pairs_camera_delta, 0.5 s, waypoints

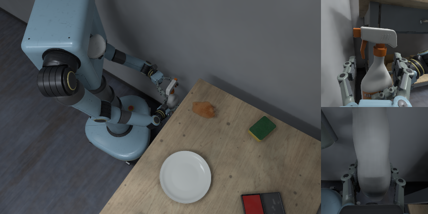R 84 -30 1516, 55 -49 67, 82 45 -35, 55. L 61 -99 1412, 66 61 -44, -74 63 -24, 82. Camera 1903, -9 -44 -89

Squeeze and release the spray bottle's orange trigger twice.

R: position x=+0 y=+0 z=-1 rotation rx=+0.1 ry=+0.1 rz=-0.1 grip=-10 | L: position x=+11 y=+17 z=-11 rotation rx=+0.1 ry=+0.4 rz=+0.2 grip=-43
